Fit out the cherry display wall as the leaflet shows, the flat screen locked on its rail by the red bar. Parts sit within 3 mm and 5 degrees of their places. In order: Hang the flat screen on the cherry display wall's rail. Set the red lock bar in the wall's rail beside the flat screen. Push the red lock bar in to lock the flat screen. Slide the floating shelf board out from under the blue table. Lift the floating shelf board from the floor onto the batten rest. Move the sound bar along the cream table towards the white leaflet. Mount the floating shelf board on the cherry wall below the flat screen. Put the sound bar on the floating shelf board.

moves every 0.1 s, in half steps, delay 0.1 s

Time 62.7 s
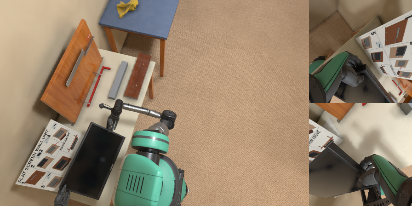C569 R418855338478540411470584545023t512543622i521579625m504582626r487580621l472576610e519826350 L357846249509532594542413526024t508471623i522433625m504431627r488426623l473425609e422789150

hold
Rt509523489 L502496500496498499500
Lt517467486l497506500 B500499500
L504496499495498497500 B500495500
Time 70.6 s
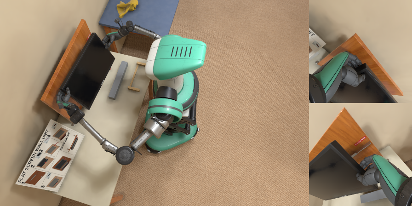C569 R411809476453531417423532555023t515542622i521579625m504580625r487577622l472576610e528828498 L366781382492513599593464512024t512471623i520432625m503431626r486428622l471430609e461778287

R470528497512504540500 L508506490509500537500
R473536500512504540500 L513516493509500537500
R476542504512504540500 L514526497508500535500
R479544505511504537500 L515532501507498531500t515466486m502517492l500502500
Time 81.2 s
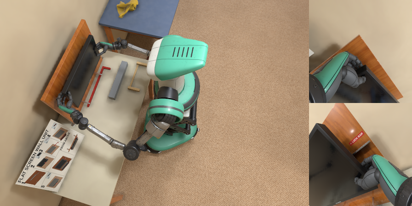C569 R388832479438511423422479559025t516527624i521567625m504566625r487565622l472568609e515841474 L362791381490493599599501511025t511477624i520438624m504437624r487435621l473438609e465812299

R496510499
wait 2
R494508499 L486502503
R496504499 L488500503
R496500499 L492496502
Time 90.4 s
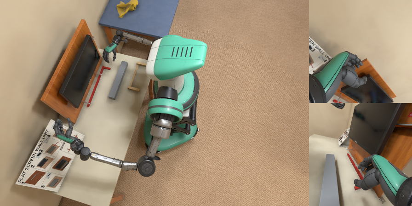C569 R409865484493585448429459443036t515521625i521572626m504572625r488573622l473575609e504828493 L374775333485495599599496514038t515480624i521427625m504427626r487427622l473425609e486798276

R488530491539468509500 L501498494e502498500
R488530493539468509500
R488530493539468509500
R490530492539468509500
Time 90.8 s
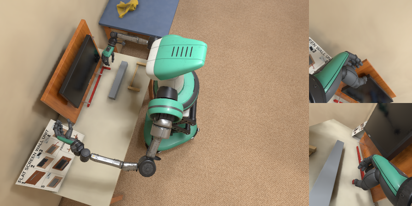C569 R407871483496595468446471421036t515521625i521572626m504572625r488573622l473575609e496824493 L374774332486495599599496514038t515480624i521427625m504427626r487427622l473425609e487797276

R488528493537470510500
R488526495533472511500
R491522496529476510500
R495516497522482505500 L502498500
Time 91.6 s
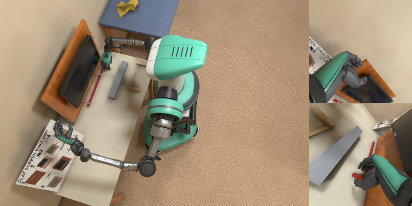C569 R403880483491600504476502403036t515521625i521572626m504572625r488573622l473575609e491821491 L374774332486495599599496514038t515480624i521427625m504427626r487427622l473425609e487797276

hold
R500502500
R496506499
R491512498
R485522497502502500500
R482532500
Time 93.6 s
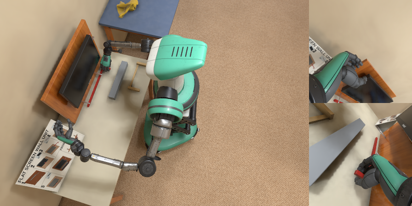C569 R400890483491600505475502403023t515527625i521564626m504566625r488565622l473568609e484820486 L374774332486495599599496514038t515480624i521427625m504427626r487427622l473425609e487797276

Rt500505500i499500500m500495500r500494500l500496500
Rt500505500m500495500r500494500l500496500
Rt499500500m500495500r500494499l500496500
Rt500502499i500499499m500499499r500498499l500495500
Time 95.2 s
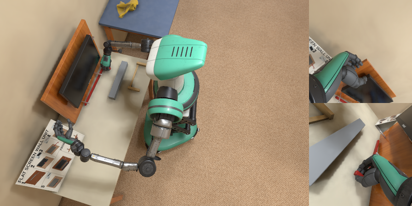C569 R400890483491600505475502403010t516534624i521559625m504559625r488557622l473556609e484820486 L374774332486495599599496514038t515480624i521427625m504427626r487427622l473425609e487797276

R519496526
R528494541
R539496550500498502500
R542498558t501529487i499482493r500497499
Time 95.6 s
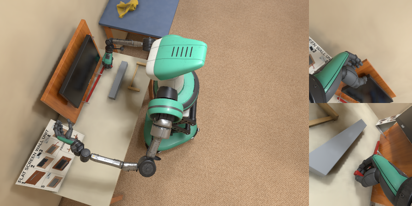C569 R404889489491599505475502403010t517534624i521559625m504559625r488557621l473556609e487821489 L374774332486495599599496514038t515480624i521427625m504427626r487427622l473425609e487797276

R542500558
R542498558500498500500
R542498558
R543498560502498501500
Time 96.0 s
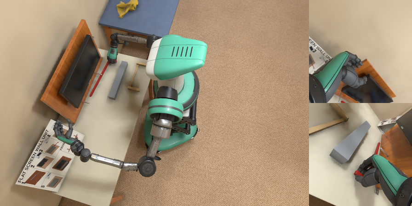C569 R413889501490599504477502403010t517534624i519560626m504559625r488556621l473556609e494821495 L374774332486495599599496514038t515480624i521427625m504427626r487427622l473425609e487797276

R542498558
R539500552t500529487i501481492
R533502546
R524502533502498500500
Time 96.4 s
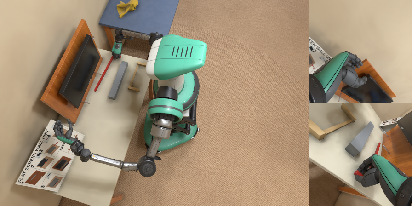C569 R421889513489599505477502403010t517534624i521560626m504559625r488556621l473556609e499819499 L375774332486495599599496514038t515480624i521427625m504427626r487427622l473425609e487797276

R514502517
R506502507
hold
hold
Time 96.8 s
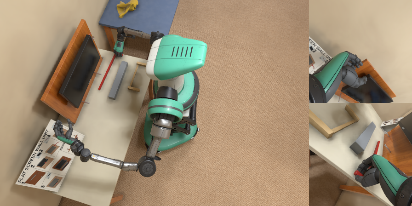C569 R424890516489599506478503403010t517534624i522559625m504559625r488556621l473556609e501819501 L374774332486495599599496514038t515480624i521427625m504427626r487427622l473425609e487797276

hold
R500500498500500500500t499515495i499490497m500496499r500499500
Rt500501500i500499500m500499500r500499500
R500498500t500499500i500501500m500501500r500501500l500501500
Rt500499500i500502500m500502500r500502500l500502500
Rt500499499i500502499m500503499r500503500l500503500
Rt500498500i500503500m500503500r500504500l500504500
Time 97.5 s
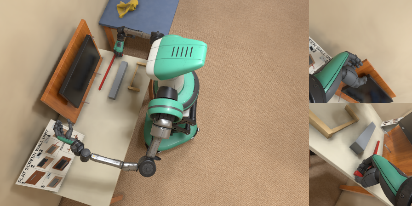C569 R424890516489599505478503403015t517531625i522561626m504560625r488557621l473557609e501819501 L374774332486495599599496514038t515480624i521427625m504427626r487427622l473425609e487797276

Rt499492499i500508500m500508500r500509500l500508500
Rt499491500i500509500m500509500r500510500l499513500
Rt499493500r500510500l499513500
Rt499497500m500504500r500507500l500508500
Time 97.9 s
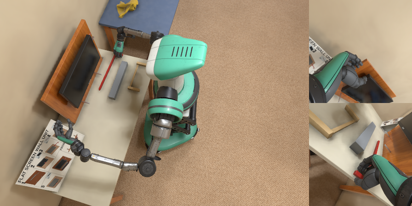C569 R424890516489599506478503403030t516524624i522569625m504569625r488567621l472568609e501819501 L374774332486495599599496514038t515480624i521427625m504427626r487427622l473425609e487797276

Ri499501500
hold
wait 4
R500494500
R500488500
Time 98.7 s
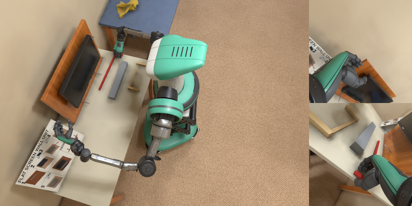C569 R424890516489599506478503403034t515522624i521571625m504571625r488572621l473574609e501819501 L374774332486495599599496514038t515480624i521427625m504427626r487427622l473425609e487797276

R500478498500502500500
R499468496500504500500
R498466492498512500500e526496516
R494468485498522500500
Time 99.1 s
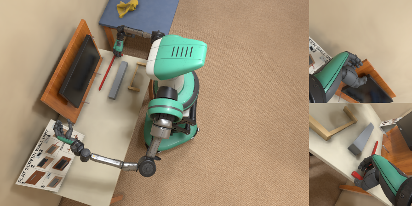C569 R424885516489599506476503403034t515522624i521571625m504571625r488572621l473574609e503818502 L374774332486495599599496514038t515480624i521427625m504427626r487427622l473425609e487797276

R493478477498534499500
R487486470496544499500
R484494469494550499500
R482496467494552499500 L500500500
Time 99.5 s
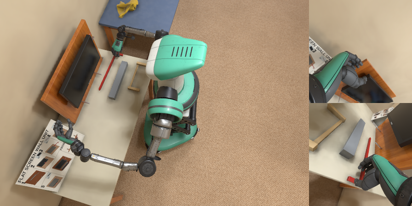C569 R422881512491599507459502409034t515522624i521571625m504571625r488572621l473574609e511820504 L374774332486495599599496514038t515480624i521427625m504427626r487427622l473425609e487797276

R482498467496554499500
R480498468496554501500
R478498468496552501500
R474498469496552499500
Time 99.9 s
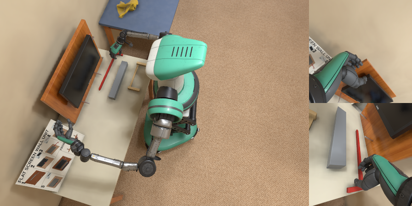C569 R418880505494600506425500434034t515522624i521571625m504571625r488572621l473574609e518823502 L374774332486495599599496514038t515480624i521427625m504427626r487427622l473425609e487798276

R472500470496552499500
R473502472496552499500
R473500472496552499500
R473498473496554499500
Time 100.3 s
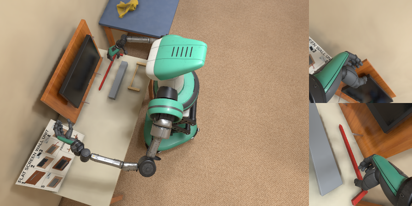C569 R413880499496600505408499462034t515522624i521571625m504571625r488572621l473574609e519827499 L374774332486495599599496514038t515480624i521427625m504427626r487427622l473425609e487798276

R471498474496554499500
R472498476496552499500
R472496478498550500500
R475496481498544500500
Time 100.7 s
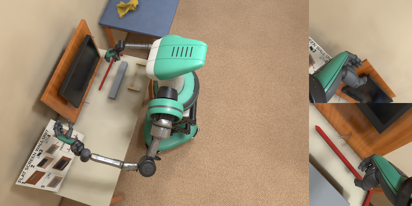C569 R407880493499600502400499504034t515522624i521571625m504571625r488572621l473574609e516833490 L374774332486495599599496514038t515480624i521427625m504427626r487427622l473425609e487797276

R480498484498534499500
R488498491498524499500
R493498496500514500500
hold
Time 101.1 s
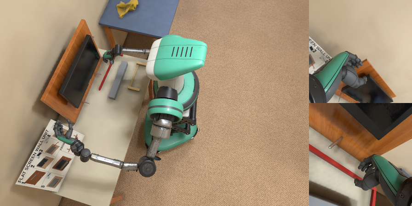C569 R403879489500600501405500530034t515522624i521571625m504571625r488572621l473574609e511836483 L374774332486495599599496514038t515480624i521427625m504427626r487427622l473425609e487797275

hold
hold
R502508501
R503516503
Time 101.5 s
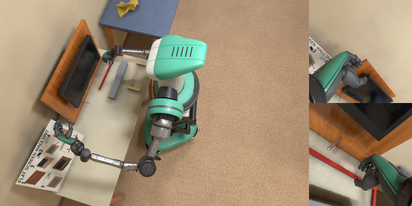C569 R402879489500600501405499532034t515522624i521571625m504571625r488572621l473574609e510837482 L374774332486495599599496514038t515480624i521427625m504427626r487427622l473425609e487797276

R501528506498498499500
R501536506
R501538504
R500534502
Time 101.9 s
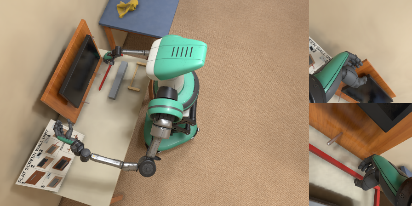C569 R402886490501600500405501531034t515522624i521571625m504571625r488572621l473574609e510837482 L374774332486495599599496514038t515480624i521427625m504427626r487427622l473425609e487798276

R500524502
R500514502
hold
hold
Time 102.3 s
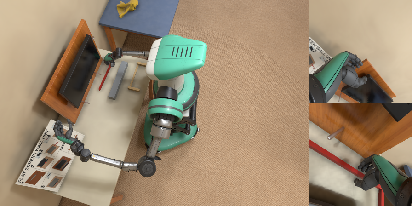C569 R402890491500600500405500531034t515522624i521571625m504571625r488572621l473574609e510837481 L374774332486495599599496514038t515480624i521427625m504427626r487427622l473425609e487798276

hold
Rt500505500i500495500m500496500r500496500l500495500
hold
Ri500495500m500496500r500496500l500495500
Rt500504500i500495500m500496500r500496500l500495500
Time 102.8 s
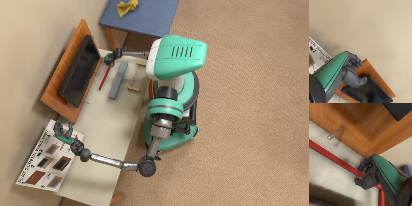C569 R403890491500600500405500531026t515526624i521567625m504568625r488569621l473569609e510837481 L374774332486495599599496514038t515480624i521427625m504427626r487427622l473425609e487798276

Ri500495500m500496500r500496500l500495500
Rt500503500i500495500m500496500r500496500l500495500
Rt500503500i500495500m500496500r500496500l500495500
Rt500503500i500495500m500496500r500496500l500496500
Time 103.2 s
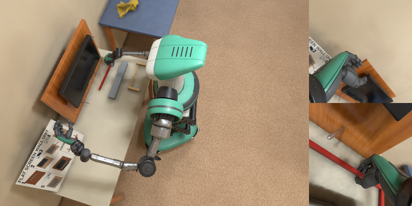C569 R403890491500600500405500531018t515530624i521562626m504563625r488564621l473564609e510837481 L374774332486495599599496514038t515480624i521427625m504427626r487427622l473425609e487798276

Rt499504500i500501500m500496500r500496500l500495500
Rt499504500i500502500m500496500r500496500l500496500
Rt500499500m500496500r500496500l500495500
Rt500503499i500497499m500500499r500495500l500498500
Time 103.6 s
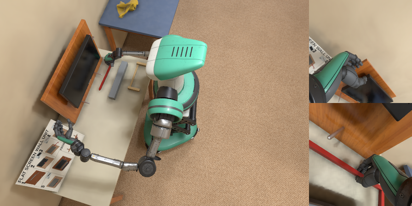C569 R403890491500600500405500531013t515533625i521561626m504559625r488559621l473558609e510837481 L374774332486495599599496514038t515480624i521427625m504427626r487427622l473425609e487798276

Rt501511497i500492498m500498499r500499500
Rt502520493i500489496m500497498r500498499
Rt502521492i500490497m500495498r500496499
Rm500494498r501496498l500499500
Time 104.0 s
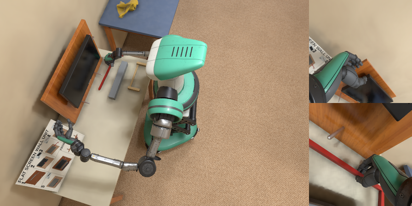C569 R403890491500600500405500531009t515534624i521558625m504559625r487558622l473556609e510837481 L374774332486495599599496514038t515480624i521427625m504427626r487427622l473425609e487798276

Rt502519493i499489496
Rr501496498
Rt501519493r500497499
R500496500
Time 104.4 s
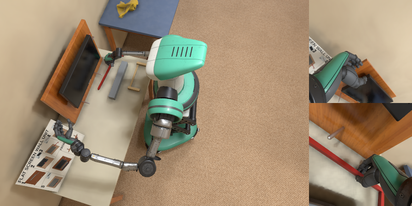C569 R403890491500600500405500531009t516534624i521558625m504558625r488557621l473556609e510837481 L374774332486495599599496514038t515480624i521427625m504427626r487427622l473425609e487798276

R502492500
R505480503
R512464507
R523444517500498500500
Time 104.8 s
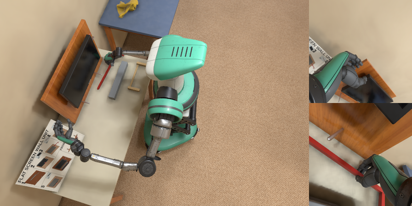C569 R403888491500600500405500531009t516534624i521558625m504558625r488557621l473556609e511837481 L374774332486495599599496514038t515480624i521427625m504427626r487427622l473425609e487798276

R532426529
R533410544500498500500
R533402554500498500500
R533398562500496500500
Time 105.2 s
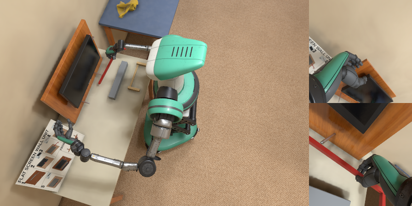C569 R409874497500600500405500530009t516534624i521558625m504558625r488557621l473556609e516835487 L374774332486495599599496514038t515480624i521427625m504427626r487427622l473425609e487798276

R532396566
R531394569500496500500
R529396571
R523398573499496502500
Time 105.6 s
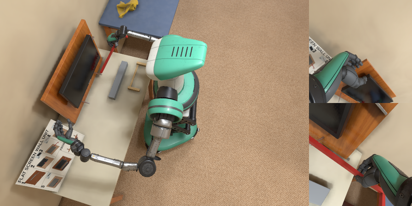C569 R416850512500600501404499528009t516534624i521558625m504558625r488557621l473556609e520828497 L374774332486495599599496514038t515480624i521427625m504427626r487427622l473425609e487798276

R516398574
R504400577500498500500
R494402579500496500500
R480404581e448444531
